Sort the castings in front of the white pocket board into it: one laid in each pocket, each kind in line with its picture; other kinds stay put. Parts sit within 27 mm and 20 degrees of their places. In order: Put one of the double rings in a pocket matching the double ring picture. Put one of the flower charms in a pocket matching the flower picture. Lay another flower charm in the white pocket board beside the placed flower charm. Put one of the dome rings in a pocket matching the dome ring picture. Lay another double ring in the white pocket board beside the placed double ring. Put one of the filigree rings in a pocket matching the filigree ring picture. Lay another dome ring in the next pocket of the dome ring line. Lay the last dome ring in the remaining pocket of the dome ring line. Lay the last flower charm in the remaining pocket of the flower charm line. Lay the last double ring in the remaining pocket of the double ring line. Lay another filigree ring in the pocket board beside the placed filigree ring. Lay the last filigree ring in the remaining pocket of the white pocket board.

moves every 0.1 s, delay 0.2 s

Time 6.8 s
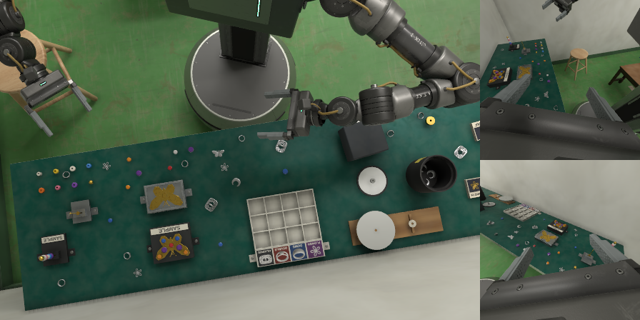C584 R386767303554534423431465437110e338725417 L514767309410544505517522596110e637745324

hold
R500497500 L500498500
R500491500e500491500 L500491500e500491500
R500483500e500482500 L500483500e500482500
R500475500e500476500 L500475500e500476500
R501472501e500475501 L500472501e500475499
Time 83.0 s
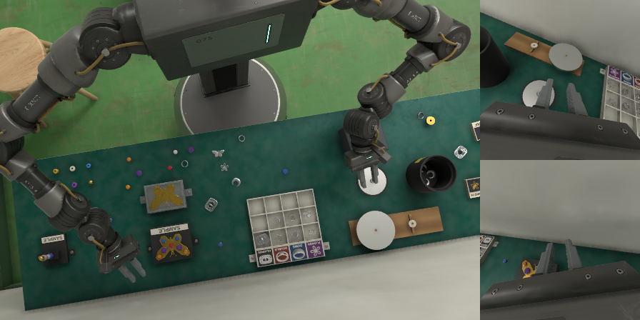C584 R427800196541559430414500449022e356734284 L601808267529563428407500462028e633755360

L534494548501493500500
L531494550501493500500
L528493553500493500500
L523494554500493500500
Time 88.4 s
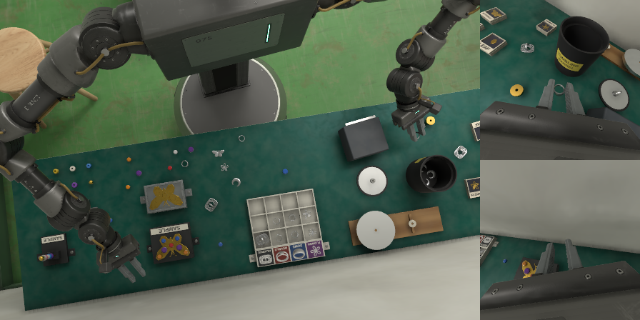C584 R427800196541559430414500449022e356734284 L639815300544566439419500442021e644731385

L464496452500507501500
L460496454500507500500
L456496458500507500500
L453496462500507500500
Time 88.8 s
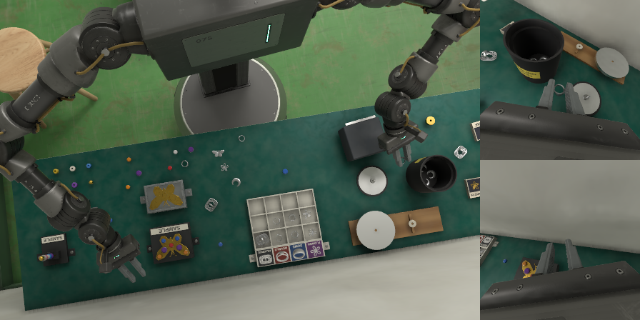C584 R427800196541559430414500449022e356734284 L626813280538566435414500450021e642741374

L450495467500508500500
L447496472500508500500e482522467
L445496476499507501500e481520466
L443496480499507501500
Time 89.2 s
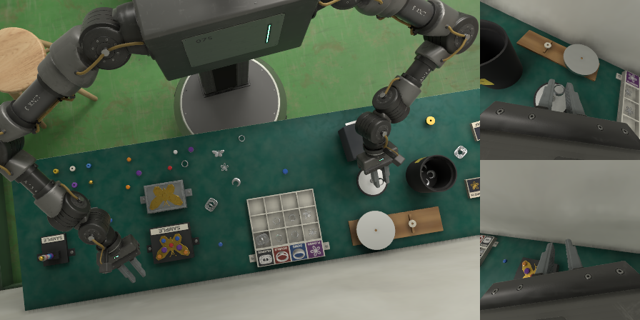C584 R427800196541559430414500449022e356734284 L607811264531566432409500459021e635753361

L441496484500507500500
L440496488500507500500
L441498491500506500500
L441501492500506500500
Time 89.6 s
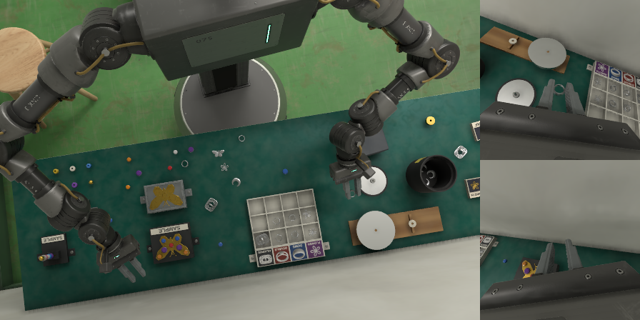C584 R427800196541559430414500449022e356734284 L584810256524566429405500468021e627760347

L441505492500506500500
L443512493500506500500
L446520495501505500500
L459530497501504500500e464516482
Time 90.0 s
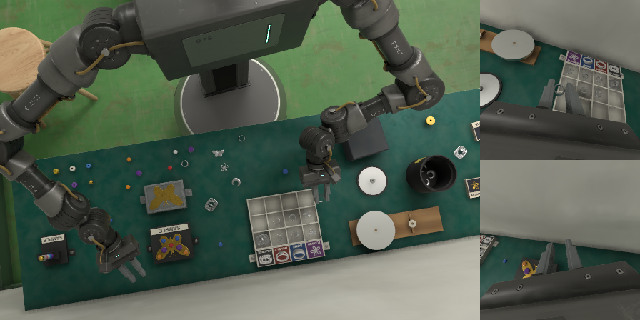C584 R427800196541559430414500449022e356734284 L560810252517566427403500477021e616759325

L472537499500503500500e471521497
L487535500e482518504
L496529501e490514508
L500521500e496509507
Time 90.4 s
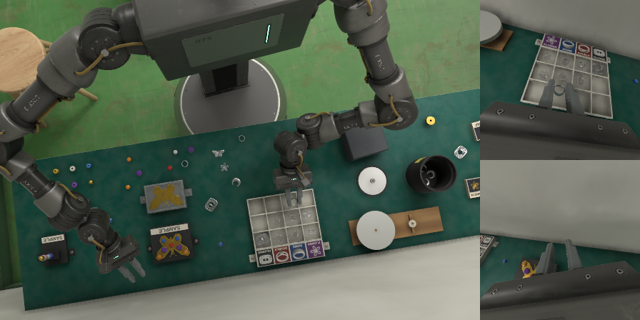C584 R427800196541559430414500449022e356734284 L542821250514566426402500482021e602764315

L500514500
L499507501
L500503501
hold
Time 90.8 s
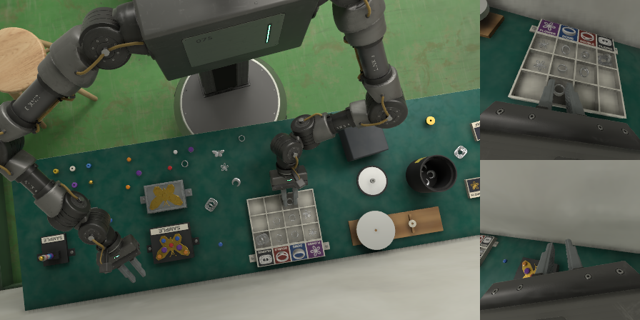C584 R427801196541559430414500449022e356734284 L541830250513566426401500483021e599768317

hold
hold
L500499500500501500510
L500500500500501500506
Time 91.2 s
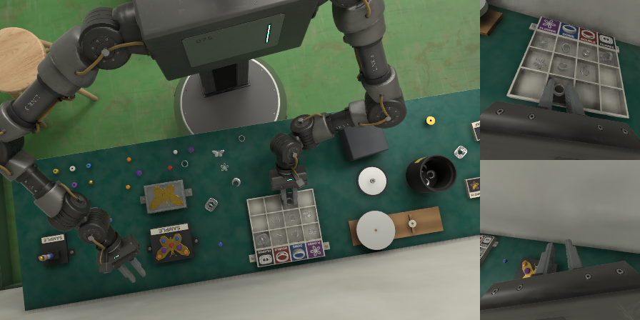C584 R427800196541559430414500449022e356734284 L541831250513566426401500483021e598769318

L500500500
hold
L500495500
L500487500
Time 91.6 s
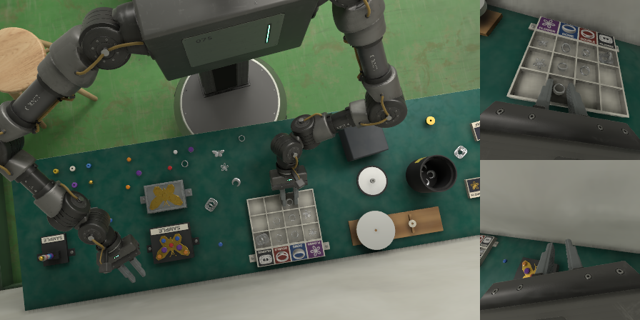C584 R427800196541559430414500449022e356734284 L541831250512566426401500484027e599769318

L498479501501500500500
L494472504501502500500
L487472509502506501500
L477479516504511501500
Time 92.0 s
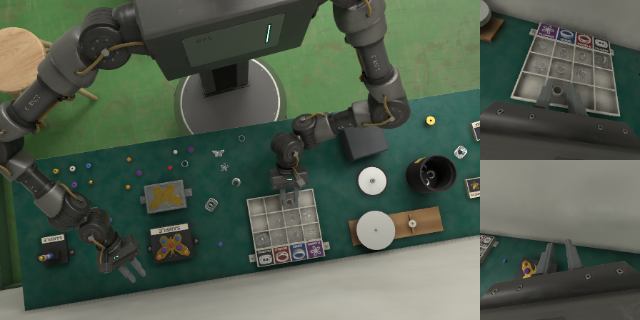C584 R427800196541559430414500449022e356734284 L540825250512566426401500484027e600767317

L469485522505516502500
L465487525504518502500
L467489525503519502500
L467492525501520503500
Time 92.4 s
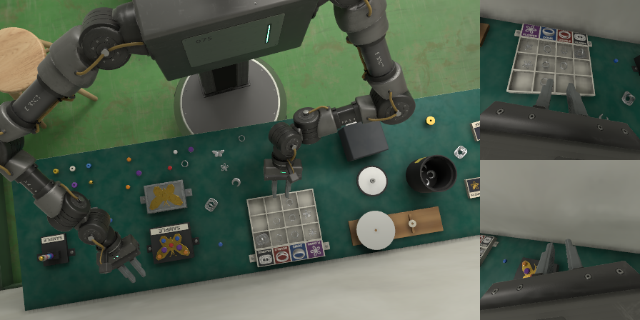C584 R427801196541559430414500449022e356734284 L530817257498570429400499501027e603768320

L471496525500520503500e502512523
L474498524498519503500e506503512
L477503525496519502500e507500510
L479507524494519502500e509499510
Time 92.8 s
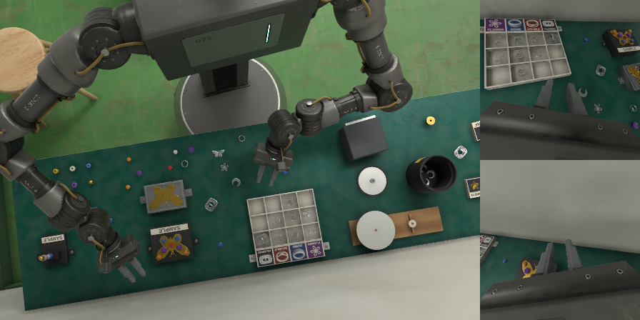C584 R427800196541559430414500449022e356734284 L518814267477571433404496528027e603774330

L484511523494518502500e508501514
L488514521493516502500e508503516
L492514519493513501500
L495512514494510500500
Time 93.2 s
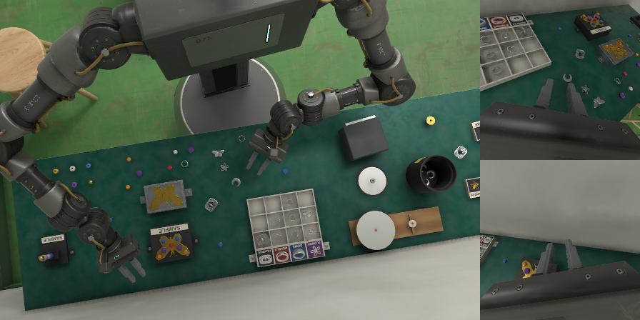C584 R427800196541559430414500449022e356734284 L510817277459565436414496552027e606774334

L497508509496506500500
hold
hold
hold
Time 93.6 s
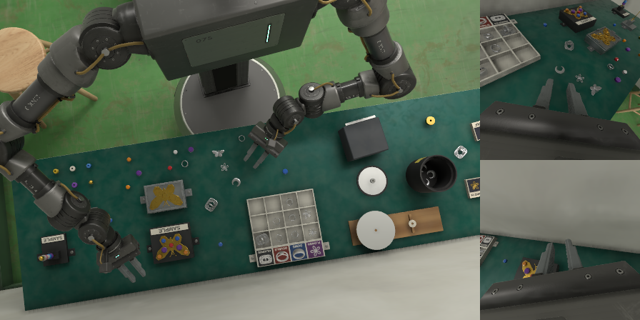C584 R427800196541559430414500449022e356734284 L508822282451560437422500562027e608776340

hold
L493501498500500500516
L484503497
L471506494
L463509492
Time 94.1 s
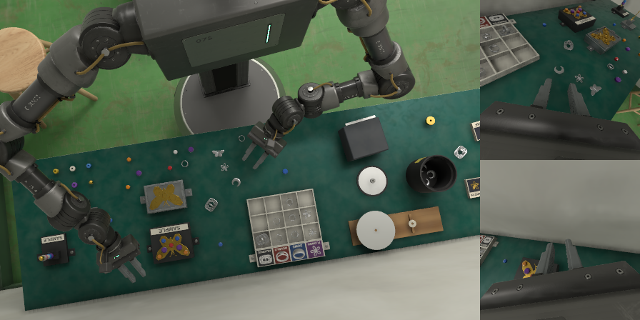C584 R427800196541559430414500449022e356734284 L506822282451560437422500562040e607776340

L459512492
L461515493
L471516495
L483515497
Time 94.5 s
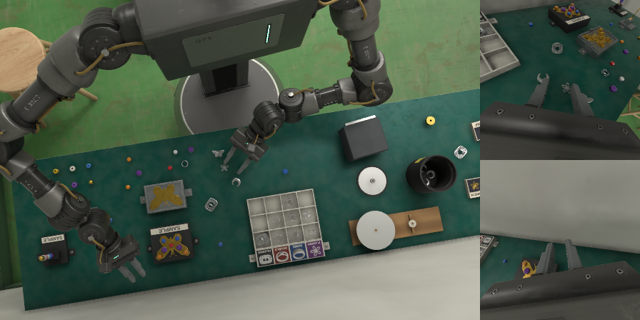C584 R427800196541559430414500449022e356734284 L491826278451560437422500562043e594782336

L494513499
L499511500
L500506500
hold
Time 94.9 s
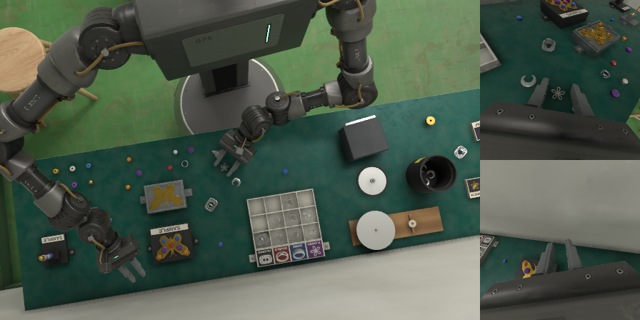C584 R427800196541559430414500449022e356734284 L485832277451560437421500562043e585786335

L500501500
hold
hold
L500501500500499500478
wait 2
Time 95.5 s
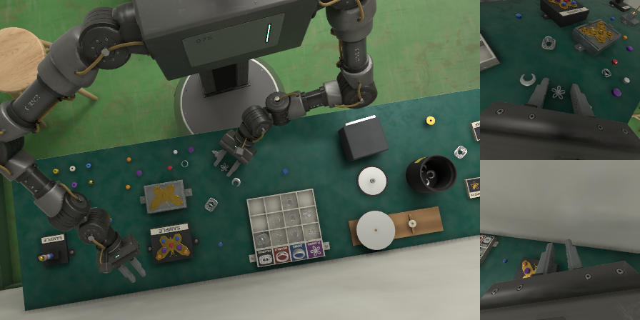C584 R427800196541559430414500449022e356734284 L485833277450560437422500562043e584786335

hold
hold
L500501500501500500495
hold
hold
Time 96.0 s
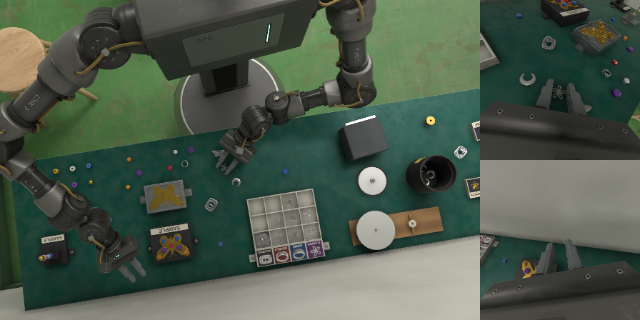C584 R427800196541559430414500449022e356734284 L485833277451560437421500561026e584786335

L501493500
L503483499
L512474495
L524472491
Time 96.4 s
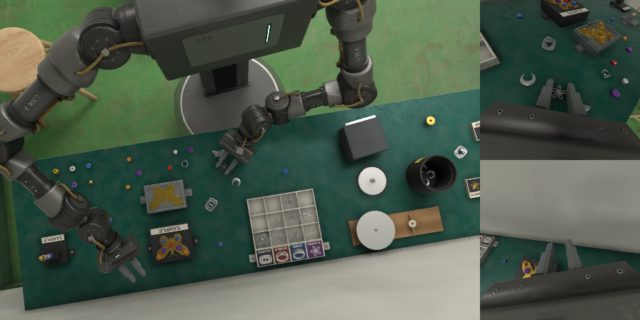C584 R427800196541559430414500449022e356734284 L485831277451560437421500561026e584786335

L539475486
L549481482500499500500
L554489480e545470497
L555494480500499500500e543469499
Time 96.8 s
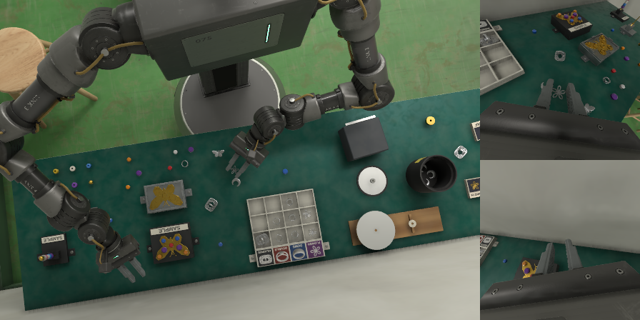C584 R427800196541559430414500449022e356734284 L496821273451560437421500561026e594781332

L555497480500499500500e540470502
L555498480500499500500e536472505
L556499480500499500500e532472507
L557500479500499500500e529473508
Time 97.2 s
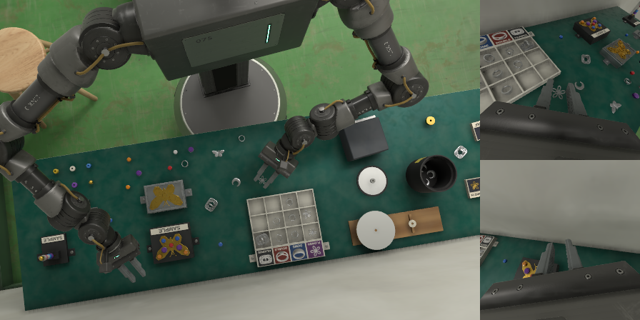C584 R427801196541559430414500449022e356734284 L519818265452560436420500560026e612768332

L555502480500499500500e525476508
L553506481e520480507
L543511484500499500500e512488506
L532516488e505496504
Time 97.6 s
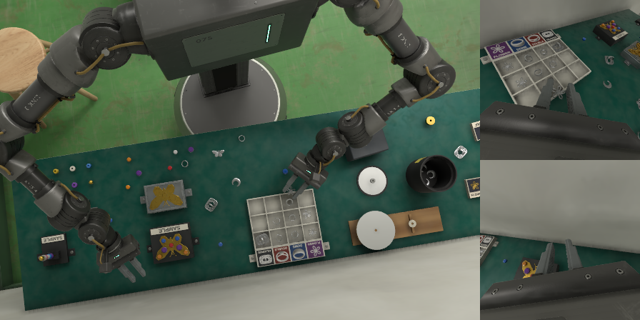C584 R427800196541559430414500449022e356734284 L541819257453560435419500559026e624758335

L517521494
L507523498
L501520500
L500515501
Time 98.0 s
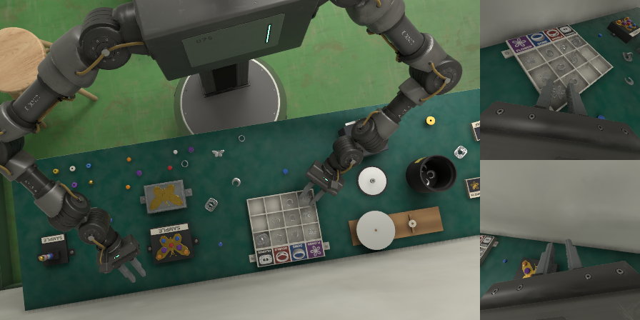C584 R427800196541559430414500449022e356734284 L553826252453560435419499558026e627755337

L499508501
hold
L500500500
hold
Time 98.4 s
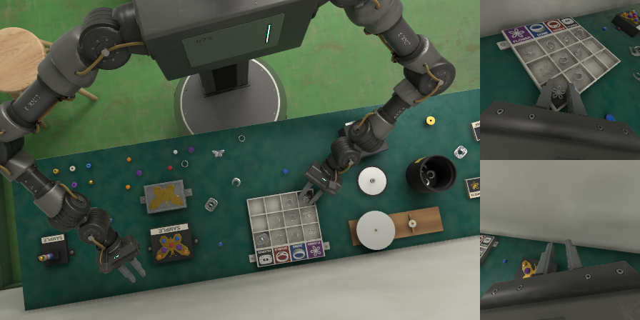C584 R427800196541559430414500449022e356734284 L553831252453560435419500558026e624758337

hold
L500500500500500500510
L500500500500500500504
hold
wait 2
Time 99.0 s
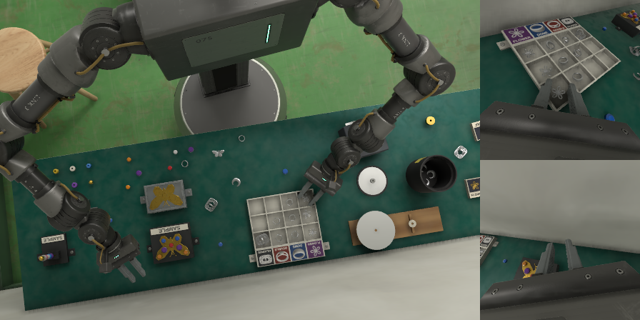C584 R427800196541559430414500449022e356734284 L553831252453560435419500558030e624759337

hold
L500495500
L500488500
L497479501
L492474504
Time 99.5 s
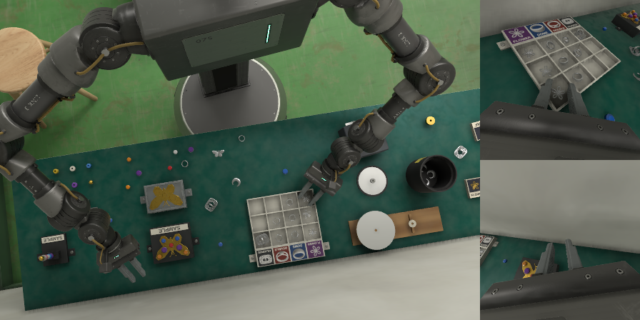C584 R427800196541559430414500449022e356734284 L553831252453560435419500558030e624758337

L481472509500502500500
L468477515500504500500
L456484519500505500500
L449491523500505500500
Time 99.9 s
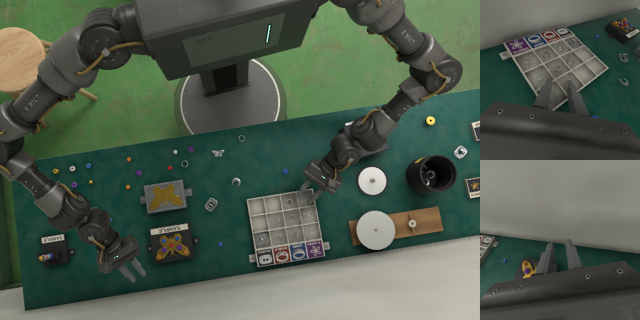C584 R427800196541559430414500449022e356734284 L549821254453560436419500559030e627755337

L448495524499506500500
L447498525499506501500e479518491
L448499525500506501500
L448499524500507500500
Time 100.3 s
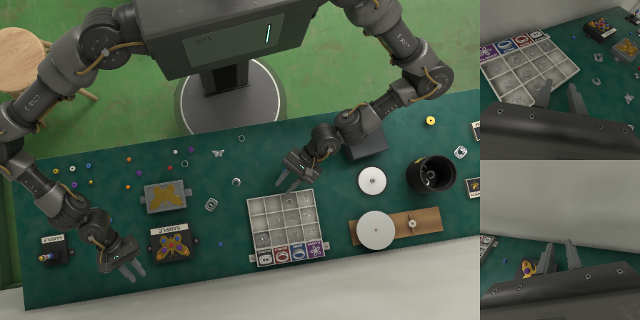C584 R427800196541559430414500449022e356734284 L530816263449560439424500564030e622760334

L448500524500507500500
L448500524500507501500
L448500525500507501500
L449500525500506500500
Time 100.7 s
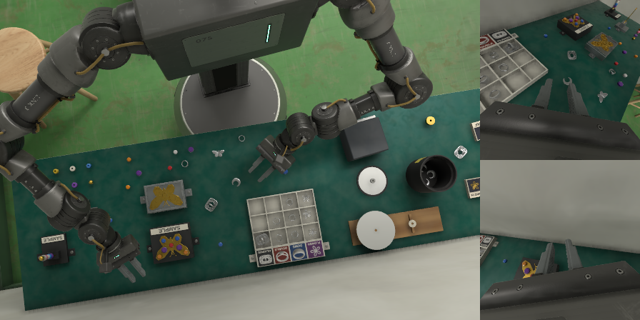C584 R427800196541559430414500449022e356734284 L509816273443560444430500571030e612767330

L447500525500506500500
L448499524499506500500
L451501522499505500500
L455505519500504500500
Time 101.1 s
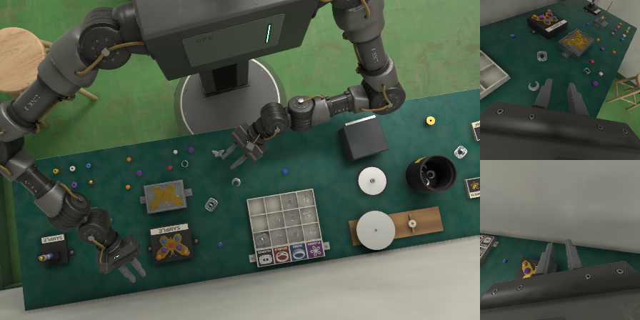C584 R427800196541559430414500449022e356734284 L487816283438559449436500577030e597776328

L464510513500503500500
L477513505500502501500
L488511501
L496506500
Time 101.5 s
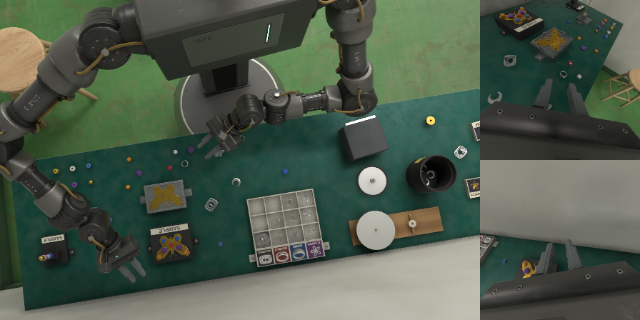C584 R427800196541559430414500449022e356734284 L469818291435559453441500581030e582783328

L499501500500501500500
hold
hold
L494503495500500500509
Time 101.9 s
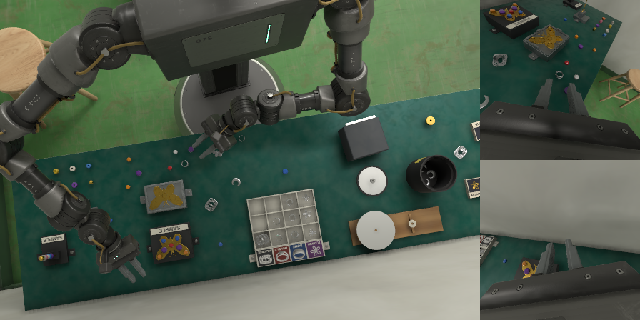C584 R427800196541559430414500449022e356734284 L466821291434559453442500582030e579785329

L487507490
L478514484
L474518482
L476519484
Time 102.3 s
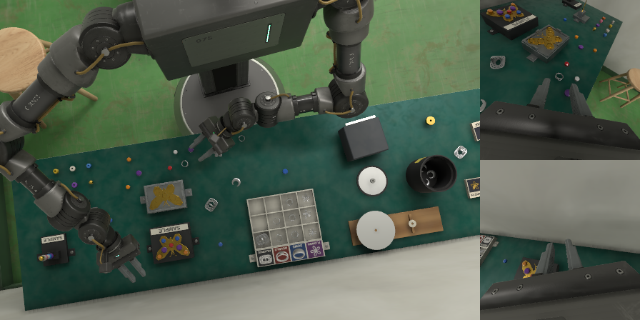C584 R427800196541559430414500449022e356734284 L463822289434559454443500582039e576785327

L483517488
L490514493
L495510496
L499506499
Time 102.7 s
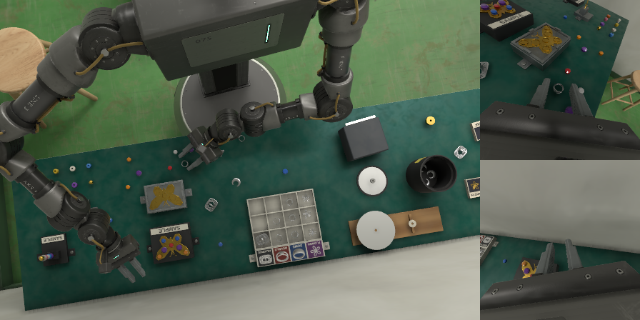C584 R427801196541559430414500449022e356734284 L454830282434559454443500582039e566785325

hold
L500500500
hold
hold
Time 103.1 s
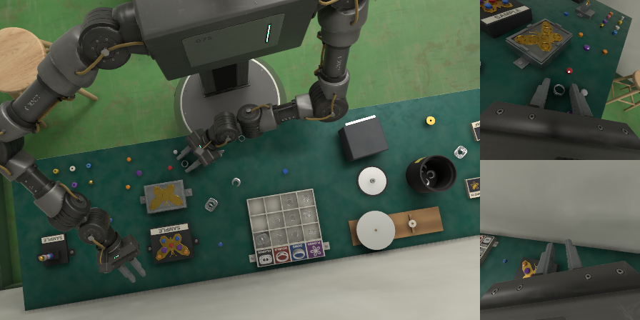C584 R427800196541559430414500449022e356734284 L453833281434559454443500582039e564786325

L501500500500500500478
hold
hold
hold
hold
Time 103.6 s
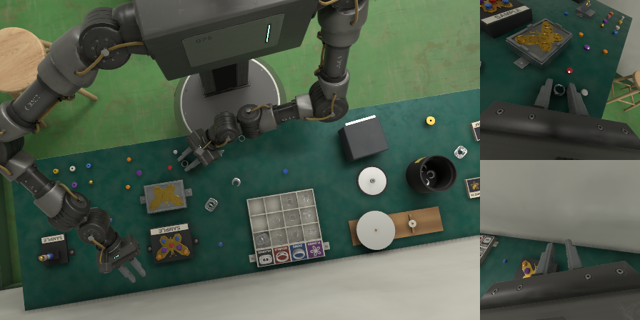C584 R427800196541559430414500449022e356734284 L453833281434559454443500582023e564786325

hold
L500500500500500500495
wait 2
L500492500500499500500
L502483499
L510474495500498500500
L521472491500497500500
L534475485500496500500
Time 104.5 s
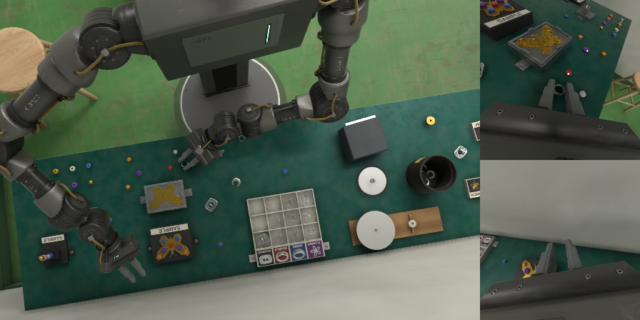C584 R427800196541559430414500449022e356734284 L453829281434559453442500581021e564785324

L544481480500495500500
L551489477500494500500
L552494476500493500500
L553497476500492500500
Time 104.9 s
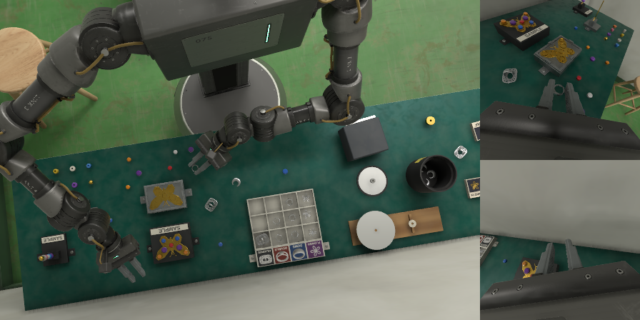C584 R427800196541559430414500449022e356734284 L465820276437559450438500578021e575782322

L552498476500492500500
L554499476500492500500
L554499476500492500500
L553500476500493500500
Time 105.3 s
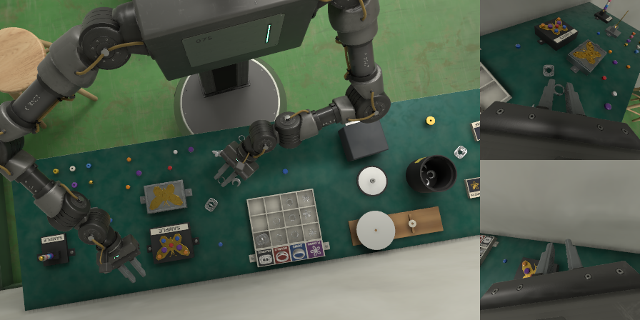C584 R427800196541559430414500449022e356734284 L487818266443559443430500571021e591777323

L552501476500493500500
L551504477500493500500
L549507478500494500500
L540513482500496500500
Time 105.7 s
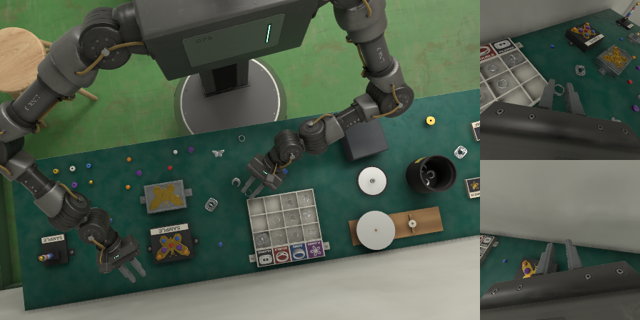C584 R427800196541559430414500449022e356734284 L508818256449559438423500564021e604771326

L529519487500497500500
L515522494
L505522498
L499518500
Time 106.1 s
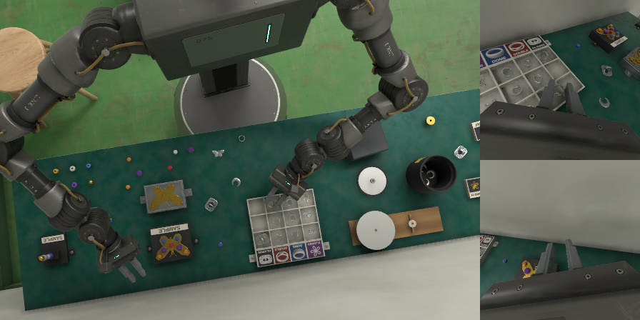C584 R427800196541559430414500449022e356734284 L525823248453559435419499558021e610767329

L499513501
L500508501
hold
hold
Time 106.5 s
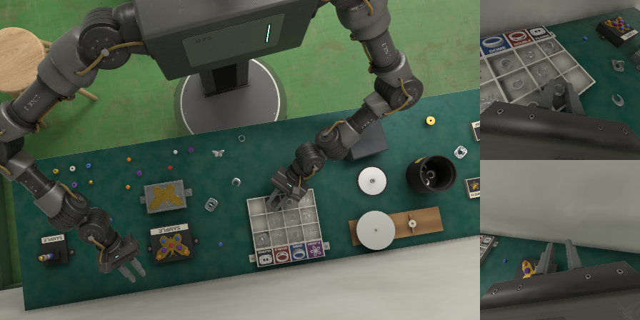C584 R427800196541559430414500449022e356734284 L526830248453559434419500558021e608770330

hold
L500500500500500500510
L500500500500500500506
hold
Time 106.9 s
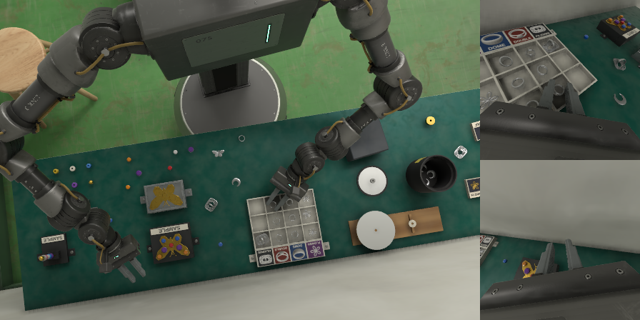C584 R427800196541559430414500449022e356734284 L526831248453559434418500558021e608770330

hold
L500496500
L500489500
L498481501
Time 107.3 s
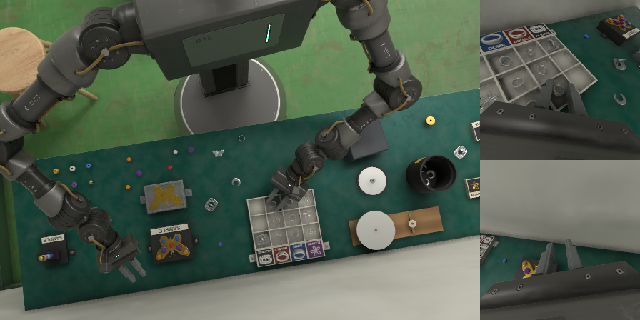C584 R427800196541559430414500449022e356734284 L526831248453559434418500558027e608770330

L494475503
L483474508
L471478513499500500500
L460484518
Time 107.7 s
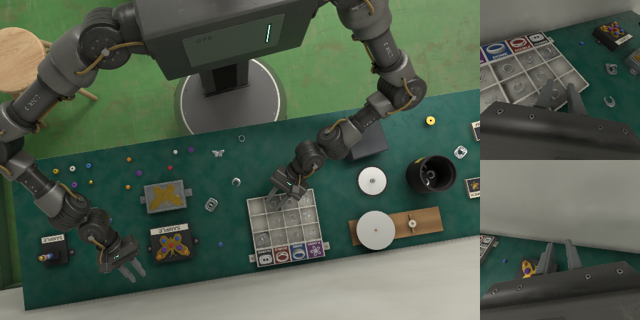C584 R427800196541559430414500449022e356734284 L524823249453559434418500558027e610768329

L455488521
L452491522
L452493523
L454496520e467517497
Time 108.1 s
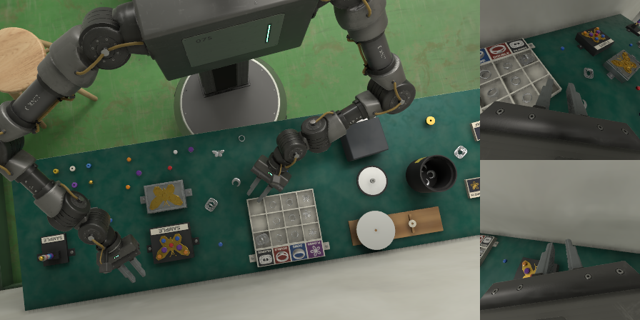C584 R427800196541559430414500449022e356734284 L508817256453559434418500558027e604772328

L459500516
L469506509
L480511503
L490510499
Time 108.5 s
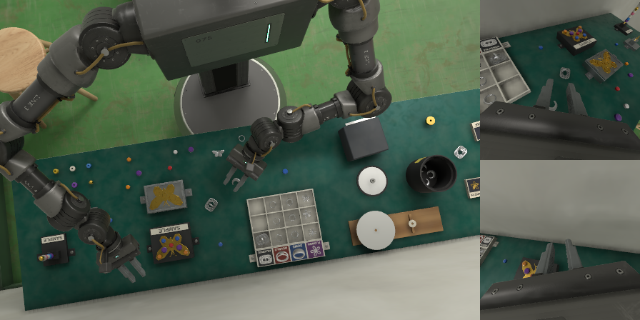C584 R427800196541559430414500449022e356734284 L491816263453559434419500558027e591779327

L497506499
hold
hold
hold
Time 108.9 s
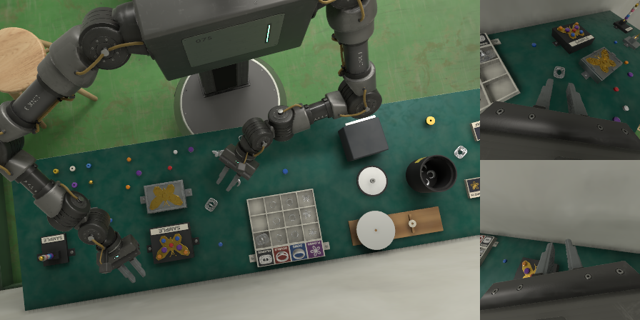C584 R427800196541559430414500449022e356734284 L487819263453559434418500558027e585782327

L496502495500500501509
L492504488
L486508480
L482512475
L481517473500501499500
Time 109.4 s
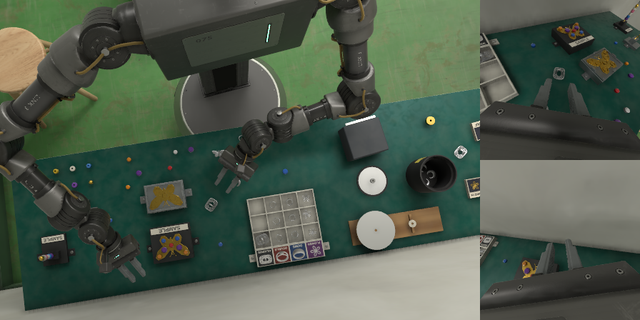C584 R427800196541559430414500449022e356734284 L485820261453558434418500558036e583782326

L483518475
L487516481
L492513488
L496510493
